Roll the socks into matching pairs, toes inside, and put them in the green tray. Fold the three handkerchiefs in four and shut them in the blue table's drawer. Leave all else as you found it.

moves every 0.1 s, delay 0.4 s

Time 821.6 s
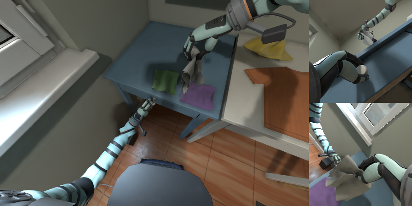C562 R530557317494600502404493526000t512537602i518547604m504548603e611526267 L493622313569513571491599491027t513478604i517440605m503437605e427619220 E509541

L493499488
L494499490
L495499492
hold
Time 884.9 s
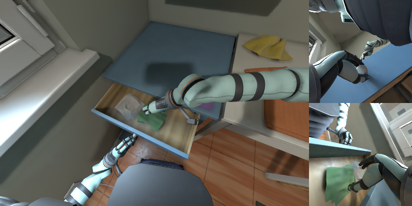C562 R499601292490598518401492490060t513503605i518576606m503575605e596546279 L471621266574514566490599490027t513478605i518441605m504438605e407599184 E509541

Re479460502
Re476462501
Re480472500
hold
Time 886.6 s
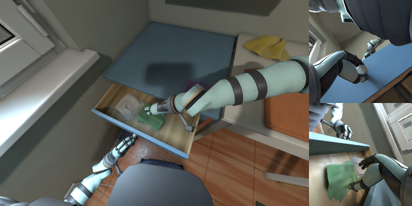C562 R500607294491596526401489508057t513505605i518575606m503574605e595539280 L471622266574514566490599490027t513478605i518441605m504438605e407599184 E509541

R501508501504508501500
R501504500503505500500
Lt500479493m500507497
hold
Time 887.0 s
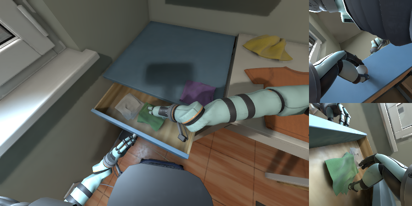C562 R502614296495593536406483529057t513505605i518574605m503574605e597557277 L471622266574514566490599490027t513478605i518441605m504438605e407599184 E509541

hold
Re498492504
Re494479509
Re490470512
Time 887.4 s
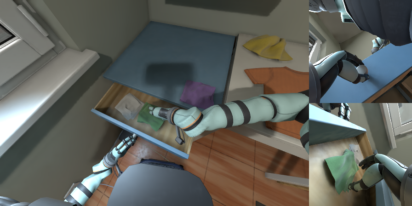C562 R502615296496592538407483533057t513505605i518574605m503574605e597561276 L471622266574514566490599490027t513478605i518441605m504438605e407599184 E509541

Re487467512
Re485468511
Re489477507
hold
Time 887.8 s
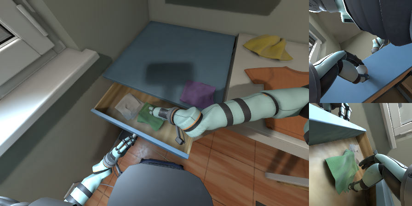C562 R502615296496592538407482533057t513505605i518574605m503574605e595553279 L471621266574514566490599490027t513478605i518441605m503438604e407599184 E509541

hold
hold
R500501500
R500504500
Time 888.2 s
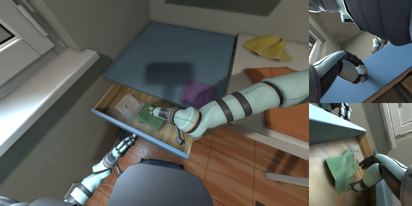C562 R502615296496592538407482533057t513505605i518574605m503574605e591544282 L471622266574514566490599490027t513478605i518441605m503438604e407599184 E509541

R500508501501501499500
R500511502502502499500
R500514502503502499500
R500515502503502499500
R500514502
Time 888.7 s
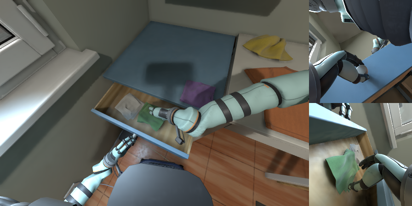C562 R502617297496592538407483533057t513505605i518574605m503574605e590546282 L471622266574514566490599490027t513478605i518441605m503438604e407599184 E509541

R500512502502501500500e497511499
R501509501502501499500
R500505500502501499500
R500502500
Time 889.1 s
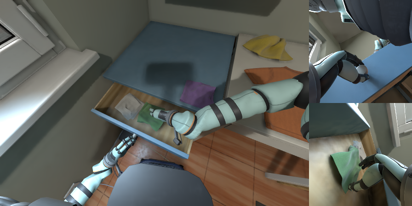C562 R502623298499591542408483535057t513505605i518574605m503574605e589553282 L471622266574514566490599490027t513478605i518441605m503438604e407599184 E509541

Rt501499500
hold
hold
R501501501
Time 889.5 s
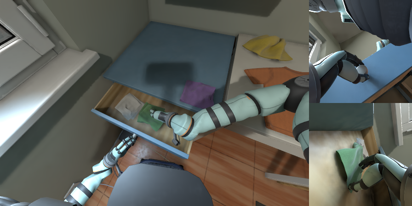C562 R502627299501590544408483536057t512505605i518574605m503574605e588556282 L471622266574514566490599491027t513478605i518441605m503438604e407599184 E509541

R501501503
R501501505
R501501507t502499499
R501501507501500501500
R501501508
R501501508501500500500t502501500
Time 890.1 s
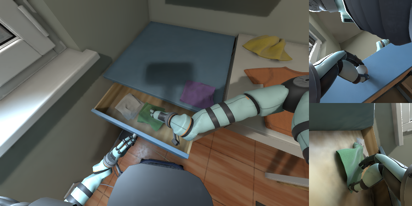C562 R502627300501590544408483536058t512504605i518574605m503574605e588555282 L471622267574514566490599491027t513478605i518441605m503438604e407599184 E509541

R501500507
R501500505t502501501
R501500504501500501500t501501501
hold
